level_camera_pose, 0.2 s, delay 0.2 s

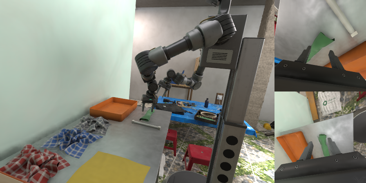R 226 291 1273, -32 94 13, 88 34 -32, 50. L 108 370 1061, -6 97 25, -99 -2 -13, 60. Base. Camera 452, 2 21 98, 100 -8 0
R557573568468594513588534468050 L527592515494597525401498487060 B500500500

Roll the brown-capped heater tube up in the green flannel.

L529594520492595532402487513060
